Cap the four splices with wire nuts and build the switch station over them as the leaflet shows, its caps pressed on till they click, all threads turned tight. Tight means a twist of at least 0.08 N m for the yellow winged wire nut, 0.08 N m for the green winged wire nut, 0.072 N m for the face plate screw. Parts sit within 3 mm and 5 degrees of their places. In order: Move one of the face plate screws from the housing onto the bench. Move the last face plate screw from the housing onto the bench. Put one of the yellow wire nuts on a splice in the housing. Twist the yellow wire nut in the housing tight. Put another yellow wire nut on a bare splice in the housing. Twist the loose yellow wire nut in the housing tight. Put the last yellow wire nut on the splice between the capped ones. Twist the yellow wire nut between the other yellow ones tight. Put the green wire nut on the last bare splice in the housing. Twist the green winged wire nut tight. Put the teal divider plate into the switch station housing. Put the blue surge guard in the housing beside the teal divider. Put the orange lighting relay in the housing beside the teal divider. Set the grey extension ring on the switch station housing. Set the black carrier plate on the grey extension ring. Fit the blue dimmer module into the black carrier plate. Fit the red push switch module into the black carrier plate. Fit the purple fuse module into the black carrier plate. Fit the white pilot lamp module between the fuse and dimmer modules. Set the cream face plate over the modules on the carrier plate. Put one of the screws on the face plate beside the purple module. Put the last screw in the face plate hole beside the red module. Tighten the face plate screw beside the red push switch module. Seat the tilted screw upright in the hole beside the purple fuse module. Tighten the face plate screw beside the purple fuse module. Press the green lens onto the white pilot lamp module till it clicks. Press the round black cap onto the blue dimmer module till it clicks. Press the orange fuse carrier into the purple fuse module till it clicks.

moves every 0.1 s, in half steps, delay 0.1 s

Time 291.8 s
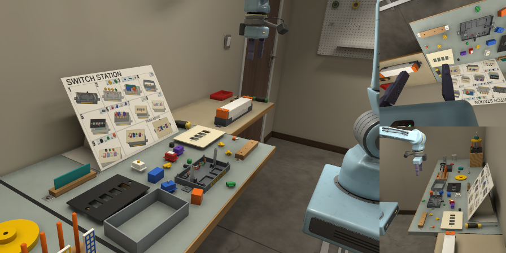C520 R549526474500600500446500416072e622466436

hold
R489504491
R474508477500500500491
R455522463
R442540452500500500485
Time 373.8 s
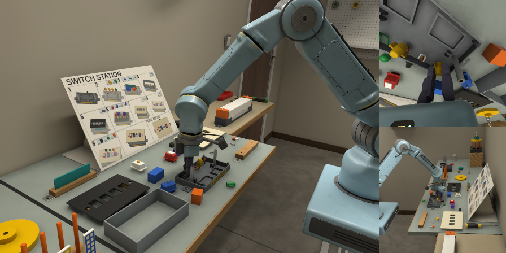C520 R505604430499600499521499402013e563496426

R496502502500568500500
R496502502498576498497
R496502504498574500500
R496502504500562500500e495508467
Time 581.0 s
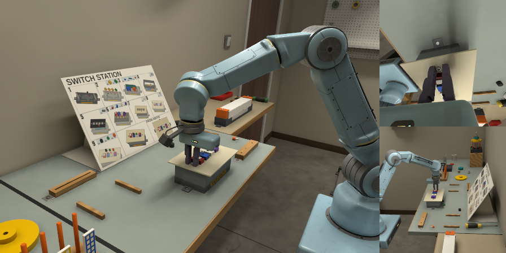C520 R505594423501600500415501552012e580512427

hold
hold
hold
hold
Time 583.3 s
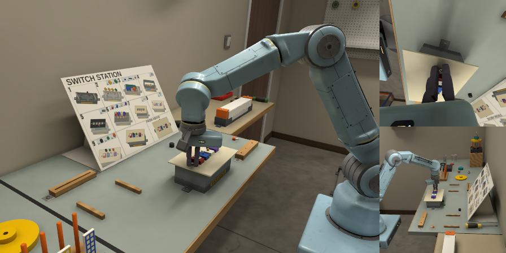C520 R506594422501600500400501506008e581511431

R500500502500546500500
R500500504500566500500
R500500504500578500500
R500500504500580500500
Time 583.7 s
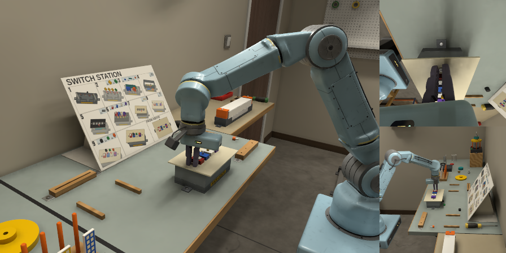C520 R506594423501600500412501548007e581511428

R500500504500580500500
R500500502500574500500
R502500502502564500500
R502500502502538500500
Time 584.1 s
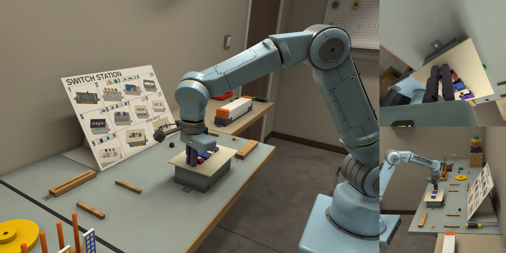C520 R506594424501600500450500587007e581511424

R502500500500514500500
hold
hold
hold
R500500500500500500510
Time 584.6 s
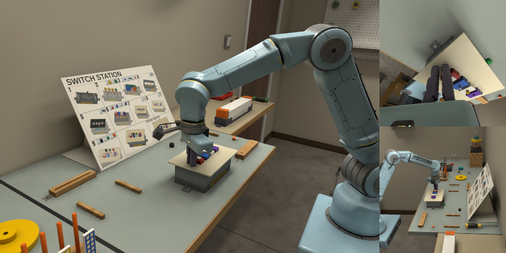C520 R506594424501600500455500590007e581511424

R500500500500500500506
hold
hold
R500496498500496500500
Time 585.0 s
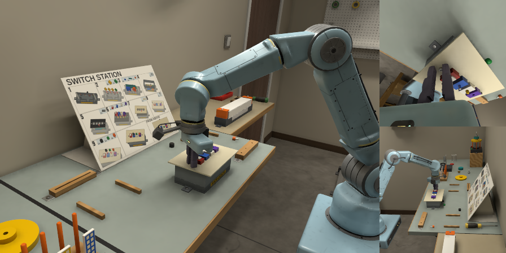C520 R506594424501600500456500590013e581511424

R500490498500490500500
R498480498500486500500
R496474500498482500500
R503474512500476500516
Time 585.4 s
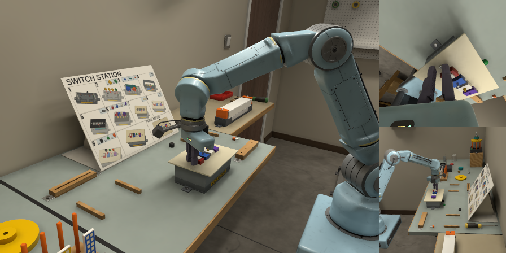C520 R505590424501600500447500585013e582511425

R515476534500474500500
R529478557500464500500
R540488582500448500500
R549496595500434500500
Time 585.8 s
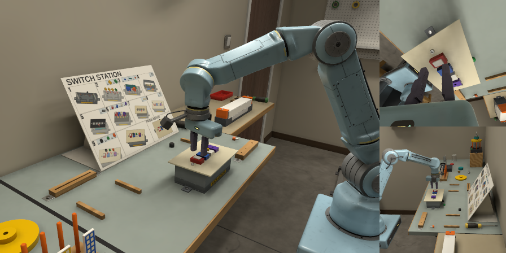C520 R511586436500600500425500566029e588507431

R551504595498432498500
R544514585500442498500
R534522568500458500500
R520520540500474500500
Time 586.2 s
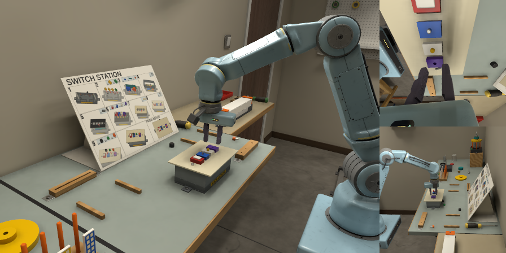C520 R520589454500600500404500529029e594504439

R508510519
hold
R500500500
hold
hold
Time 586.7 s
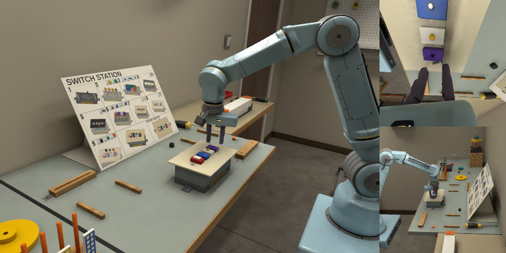C520 R521590456500600500403500525029e594504440

R498504502500502500500
R496510502500504500500
R496514502
R498514500
R500512500
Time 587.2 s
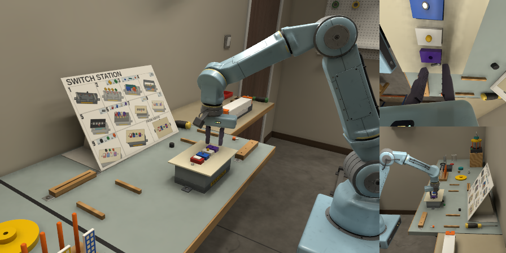C520 R521592457500600500403500526029e592505440

R500510500
hold
R500502500
hold
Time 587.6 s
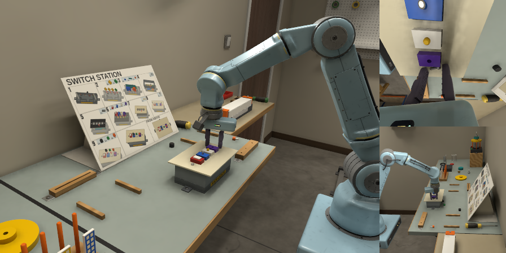C520 R521594457500600500404500526029e592506440

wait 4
R502500500
R502500498500500502489
R502500498
hold
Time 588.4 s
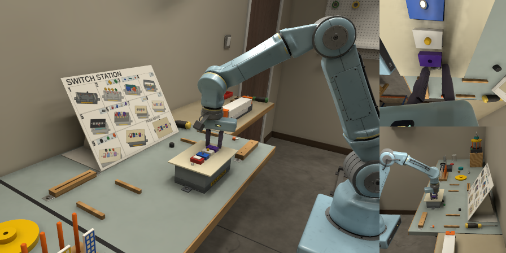C520 R521594456500600500404500526022e592505440

R500502502500500500493
hold
hold
R500500500
R500496500
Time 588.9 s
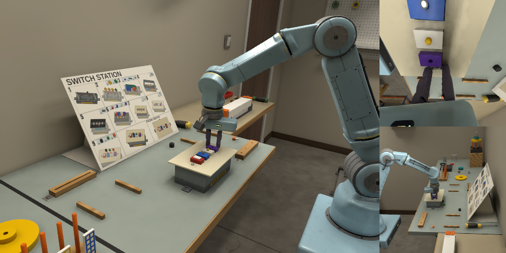C520 R521594456500600500404500526021e592505440

R502492502
R503484506
R503476510
R499464508500498500500
